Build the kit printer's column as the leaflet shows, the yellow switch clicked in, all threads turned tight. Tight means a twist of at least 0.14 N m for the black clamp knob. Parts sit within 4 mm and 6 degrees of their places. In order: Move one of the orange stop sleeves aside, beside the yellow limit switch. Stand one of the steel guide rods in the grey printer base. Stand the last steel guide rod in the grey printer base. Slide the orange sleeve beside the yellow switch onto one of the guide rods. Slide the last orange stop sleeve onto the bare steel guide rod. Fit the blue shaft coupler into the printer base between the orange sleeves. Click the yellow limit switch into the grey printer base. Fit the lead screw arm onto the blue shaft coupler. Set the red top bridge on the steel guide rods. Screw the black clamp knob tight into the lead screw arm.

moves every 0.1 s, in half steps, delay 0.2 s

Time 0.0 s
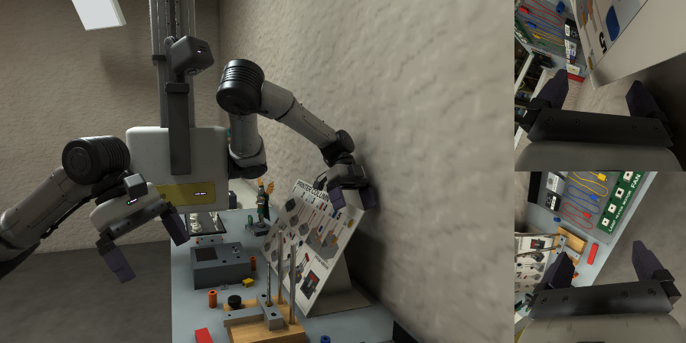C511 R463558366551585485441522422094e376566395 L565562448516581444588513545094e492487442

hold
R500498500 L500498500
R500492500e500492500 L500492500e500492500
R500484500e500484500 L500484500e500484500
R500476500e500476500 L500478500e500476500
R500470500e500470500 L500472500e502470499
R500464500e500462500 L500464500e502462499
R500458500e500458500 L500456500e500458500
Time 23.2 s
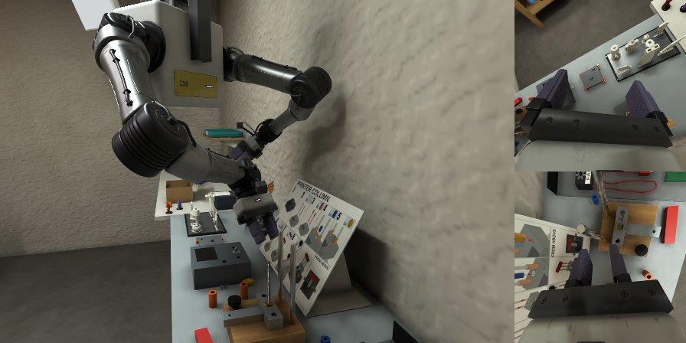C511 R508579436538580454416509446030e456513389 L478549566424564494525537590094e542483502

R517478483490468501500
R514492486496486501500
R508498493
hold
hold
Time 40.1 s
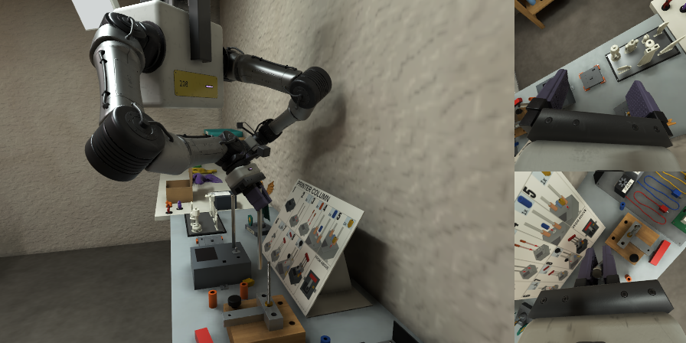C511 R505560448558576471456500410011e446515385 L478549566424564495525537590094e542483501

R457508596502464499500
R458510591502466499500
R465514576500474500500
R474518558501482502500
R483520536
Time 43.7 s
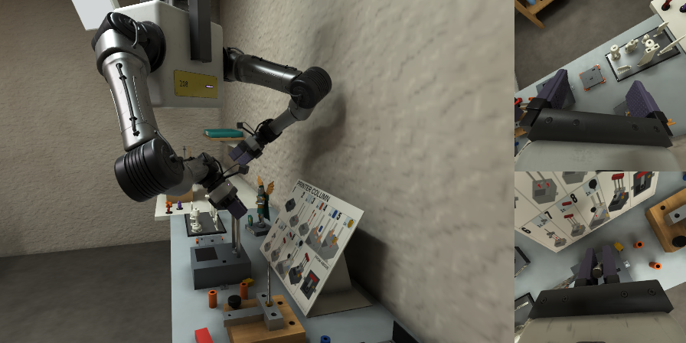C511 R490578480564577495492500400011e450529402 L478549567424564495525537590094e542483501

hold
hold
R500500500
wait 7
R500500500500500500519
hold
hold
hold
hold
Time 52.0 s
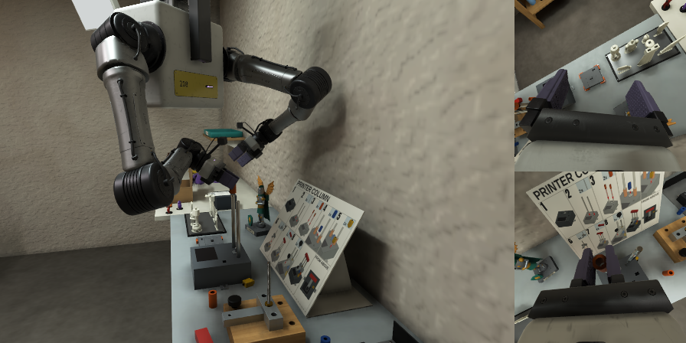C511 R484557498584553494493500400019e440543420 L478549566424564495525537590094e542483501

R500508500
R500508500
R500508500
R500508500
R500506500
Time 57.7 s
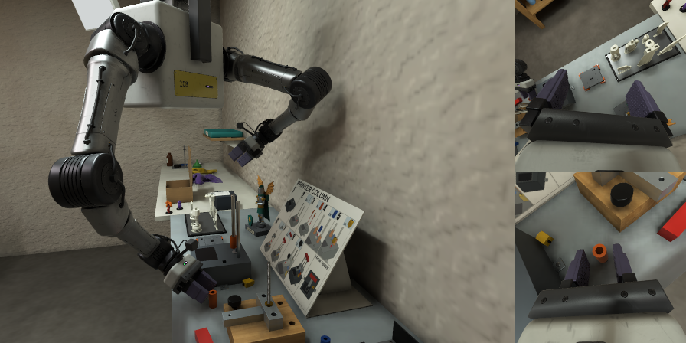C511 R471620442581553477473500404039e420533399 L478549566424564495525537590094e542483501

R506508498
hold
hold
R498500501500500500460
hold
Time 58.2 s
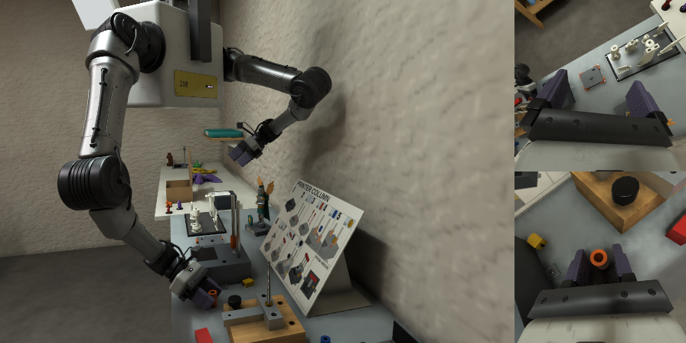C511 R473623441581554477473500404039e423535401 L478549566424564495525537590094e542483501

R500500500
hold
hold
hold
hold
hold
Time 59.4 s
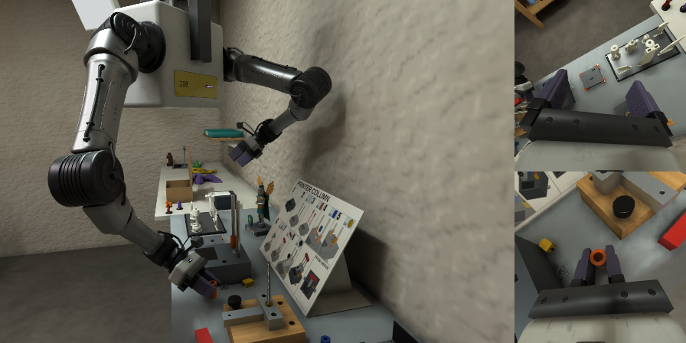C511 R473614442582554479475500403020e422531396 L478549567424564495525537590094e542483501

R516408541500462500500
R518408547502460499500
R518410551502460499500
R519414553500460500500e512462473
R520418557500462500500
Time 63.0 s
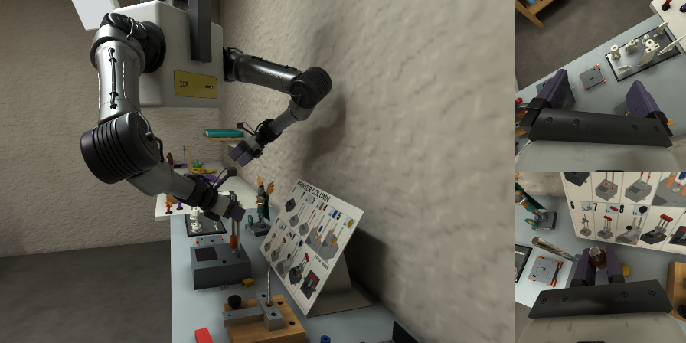C511 R488580481569553549558500419020e444517386 L478549566424564495525537590094e542483501

R497590499
R497576499
R500558500
R502538499e502514518
R500522500498500501512
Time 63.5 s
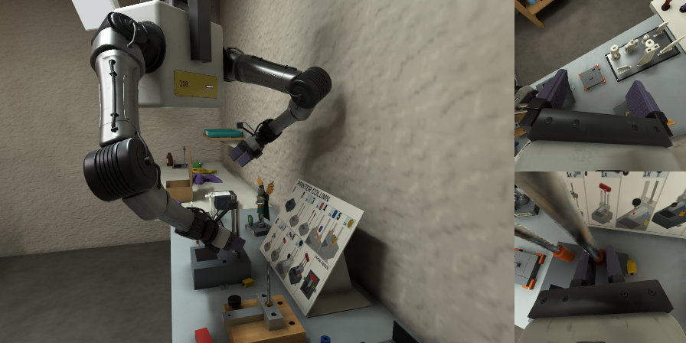C511 R488601481569553550558500419020e439527395 L478549566424564495525537590094e542483501

hold
hold
R499502498
hold
R500500500
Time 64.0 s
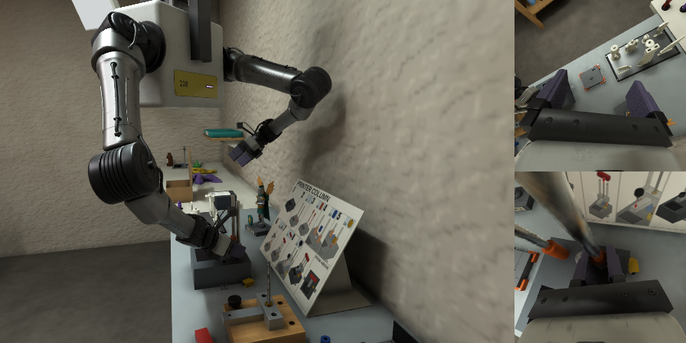C511 R488607481569554549558500419026e439530398 L478549566424564495525537590094e542483501

hold
hold
hold
R480492486
R462484469500500500507
R464478458501504502500
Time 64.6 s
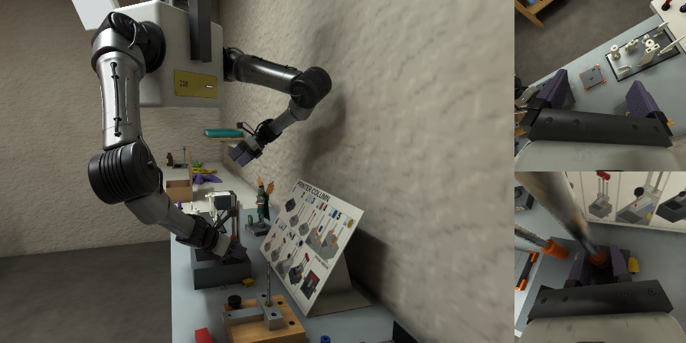C511 R488607481569554549558500419032e439530398 L478549566424564495525537590094e542483501

R484474455503512501500
R510470444504530505500
R526466429504550511500e480478473
R544466421505564515500e491482480
R560470417505570515500e499488490
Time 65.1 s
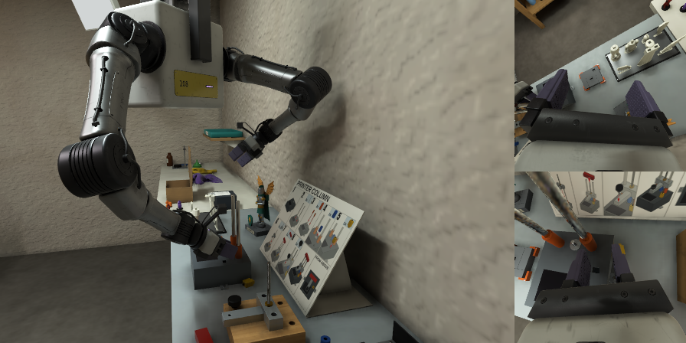C511 R482601469573555542548502413039e430524389 L478549566424564495525537590094e542483501

R564476418506574517500e508496499
R566480422506574517500e519502506
R569486425506574517500e532508512
R572492426506574517500
R572496428506574517500
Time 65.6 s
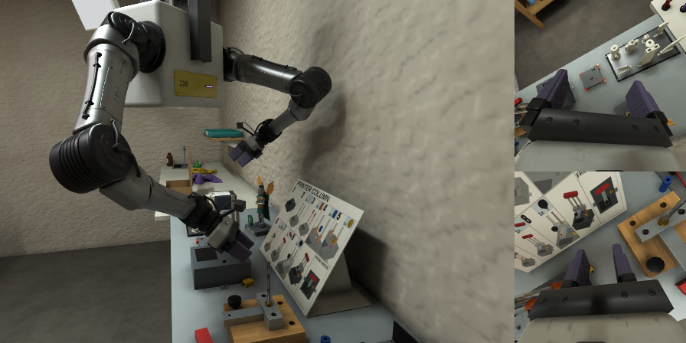C511 R498593447575565495484510402039e431521387 L478549566424564495525537590094e542483501

R573502430504574518500
R572510432504574518500
R570516435505572515500
R569526436505568513500
R565536437505558513500
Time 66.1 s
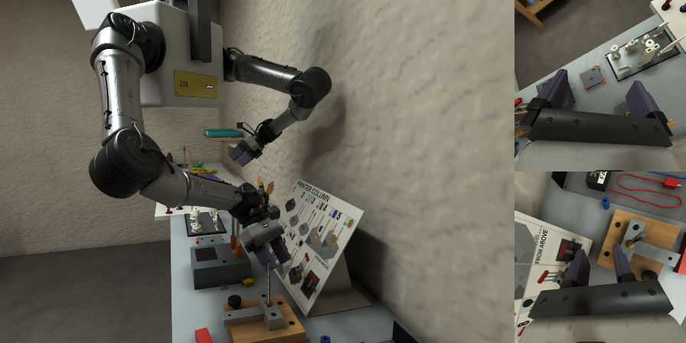C511 R517593428545577455424507436039e444525394 L478549566424564495525537590094e542483501

R560548441503538509500
R553556445501520504500
R538556457
R524550471
R510536481
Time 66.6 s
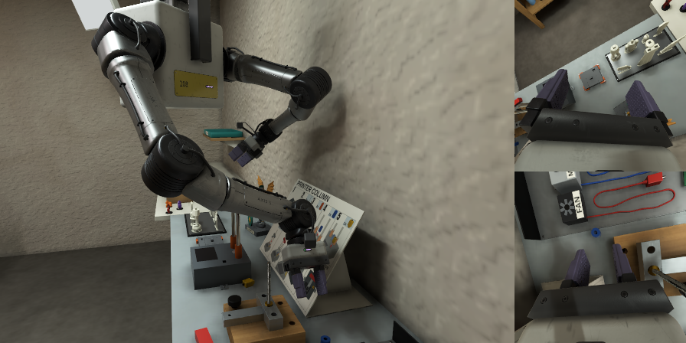C511 R534604411514582445403500476039e461528409 L478549566424564495525537590094e542483501

R505522490
R501510496
hold
R499500498
hold
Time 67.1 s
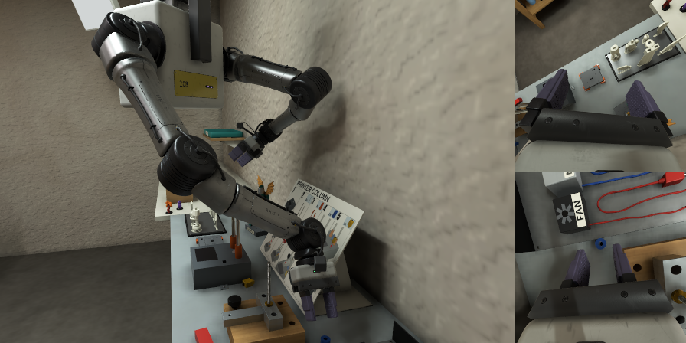C511 R537613406514582445403500476039e465529415 L478549566424564495525537590094e542483501

R499502498
R502516493
R504532488498500501500
R507542485
R507544483
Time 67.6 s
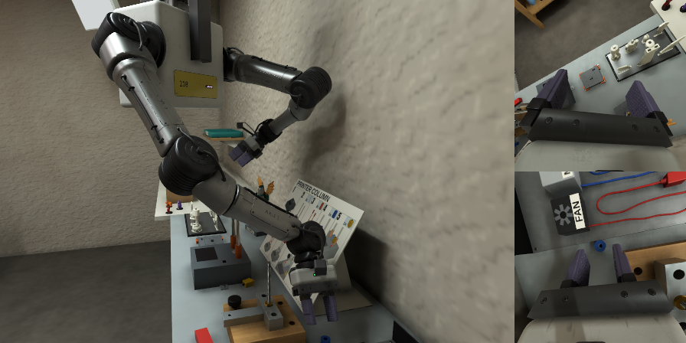C511 R537615405514582444403500476039e465529416 L478549566424564495525537590094e542483501

R503534484
R501520491
R501508496
hold
hold
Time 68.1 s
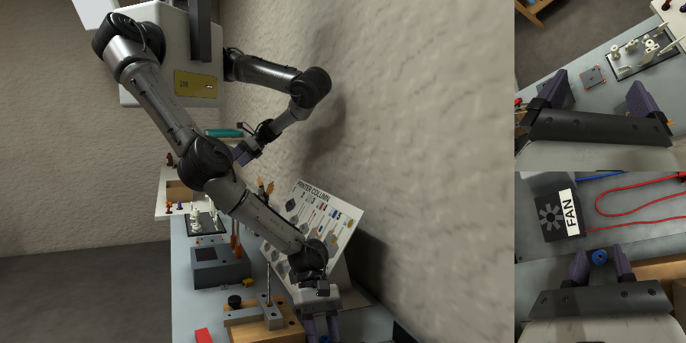C511 R538624401514582444403500476039e472530428 L478549566424564495525537590094e542483501

R500500500501500502461
hold
R501500502500500500500
hold
hold
hold
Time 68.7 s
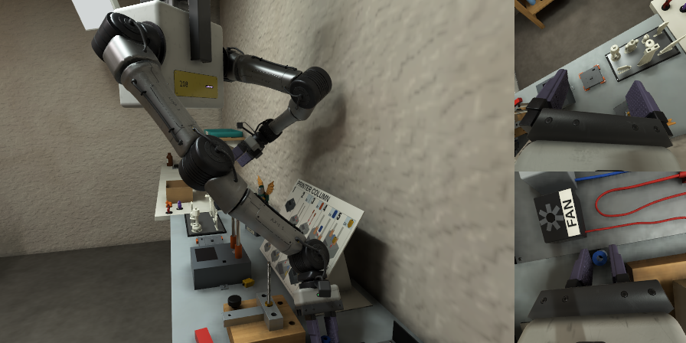C511 R538624401513582444403499476024e473530428 L478549566424564495525537590094e542483501

hold
hold
R499482498
R502464499
R507446502
R514434514500498500500e484482442
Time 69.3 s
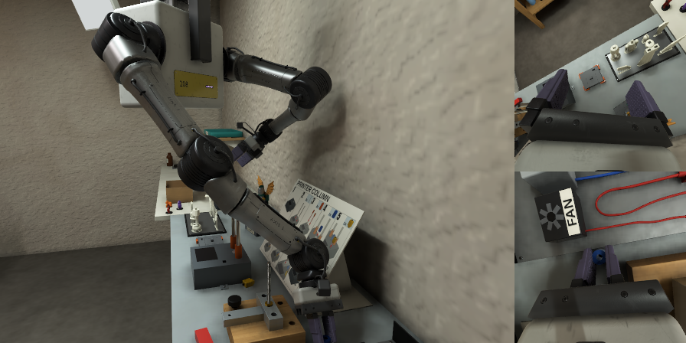C511 R538623402513582444403499476018e471530426 L478549567424564495525537590094e542483501

R502430529500492500500e476482438
R484434539500486500500
R464446549500476500500
R456456556500466500500
R450466558500464500500
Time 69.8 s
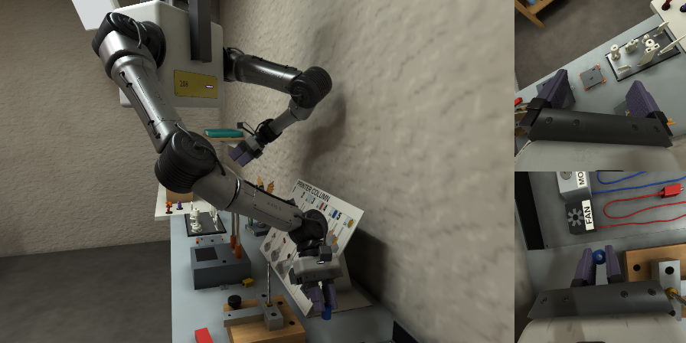C511 R538605407517582445404500470018e464526409 L479549566424564494525537590094e542483501

R448474557500464500500
R444480558500462500500
R444484558501462502500
R442488559501464502500
R442490559500464500500
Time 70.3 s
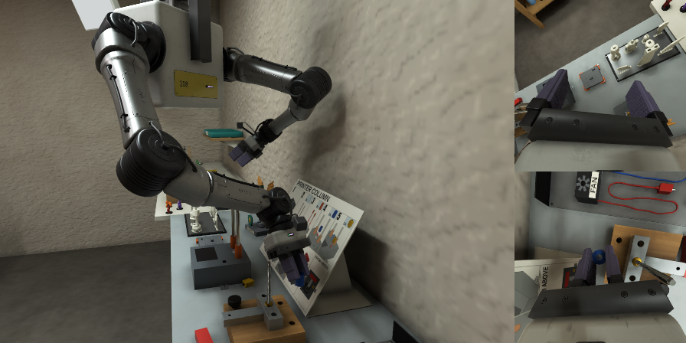C511 R525596422534582453419500441018e451525397 L478549566424564495525537590094e542483501

R442492559500462500500
R442494559500462500500
R441496557500464500500
R440498559502464499500
R440498559502464499500e485498493
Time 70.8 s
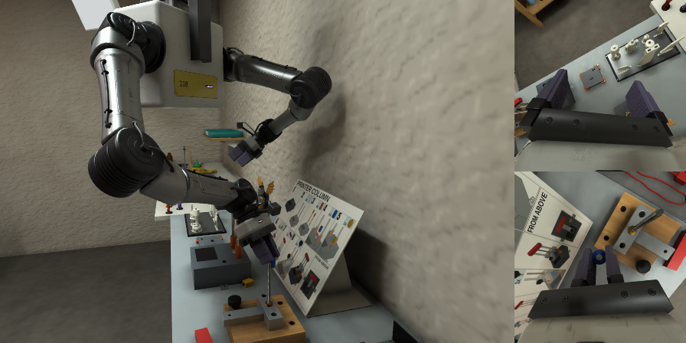C511 R509593438548582468445499416018e442524392 L478549566424564495525537590094e542483501

R441500561500464500500
R443502560500462500500
R441504561501464502500
R441504561501464502500
R442504565500464500500
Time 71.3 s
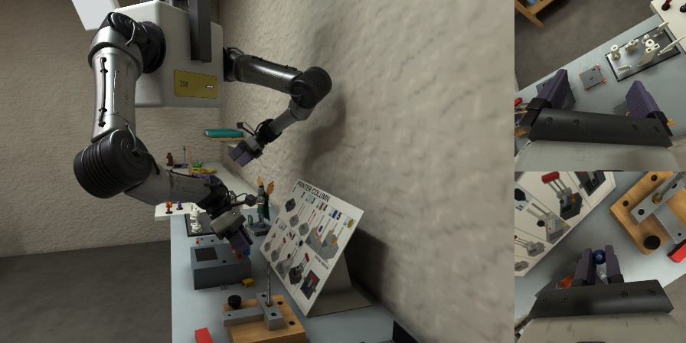C511 R492593455556582487477500403018e437524391 L478549566424564495525537590094e542483501

R444508564500464500500
R445510568502464499500
R449512571502466499500
R452516574500470500500
R473520569500480500500
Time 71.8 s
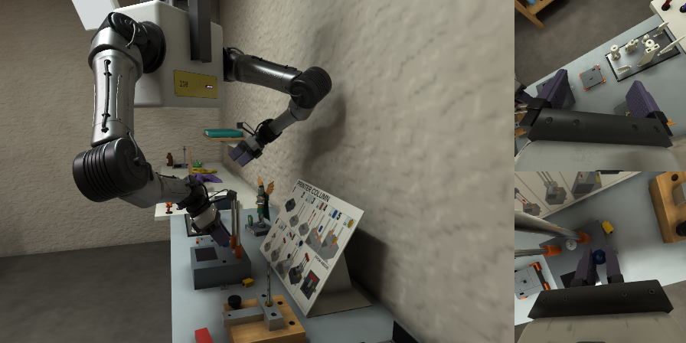C511 R478594471557582504508500400018e435528395 L478549566424564495525537590094e542483501

R498520556501490502500
R530520536e535514534
R552518520
R555512506
R542508500500500500500
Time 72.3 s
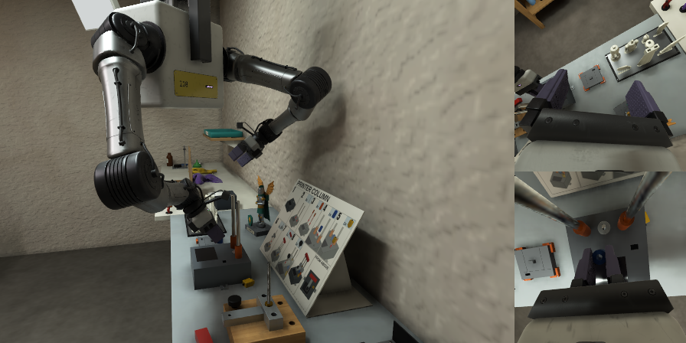C511 R472600489555582516527500404018e440535405 L478549567424564495525537590094e542483501

R527504497
R518502498
R512502498
R509502497
R506500498
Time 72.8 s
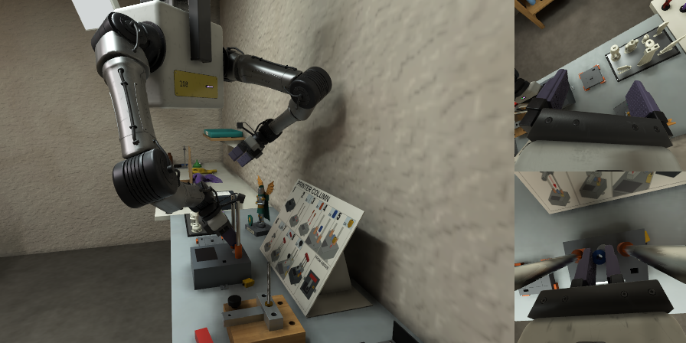C511 R483602490555582516527500404018e446534407 L478549566424564495525537590094e542483501

hold
hold
hold
R498504501
R496506501
R496506501
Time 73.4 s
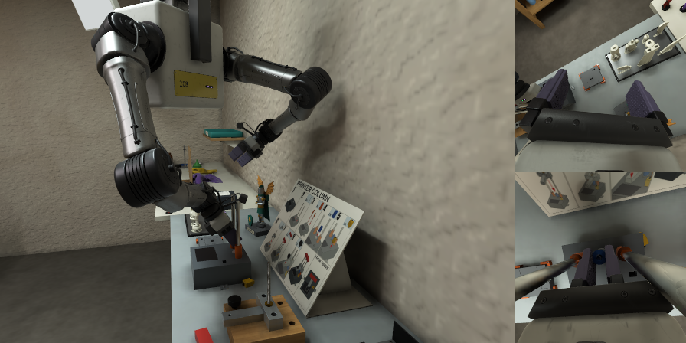C511 R484602489555582516527500404018e447534407 L478549566424564495525537590094e542483501

R498506501
R500508500
R500508500
R500506500
R500506500
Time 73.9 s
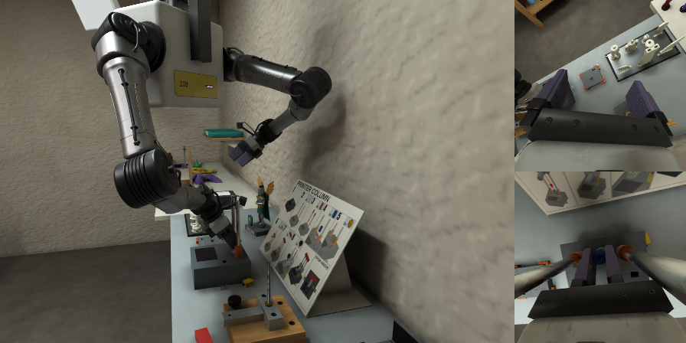C511 R484604489555582516527500404018e446534408 L478549566424564495525537590094e542483501

R500508500
R500510500
R500510500
R500510500
R500508500
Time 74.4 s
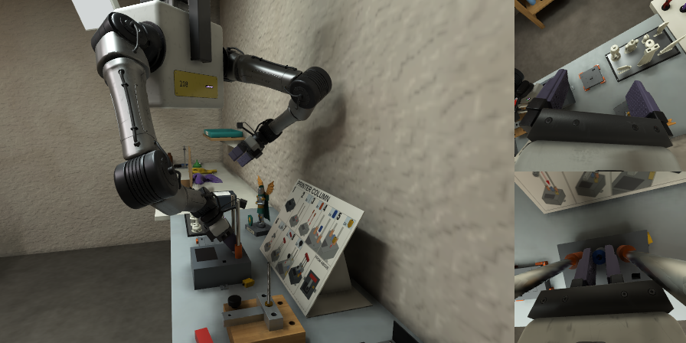C511 R484606489555582516527500404018e446535408 L478549566424564495525537590094e542483501

hold
R500502500
hold
R500502500500500500510
R500502500500500500508
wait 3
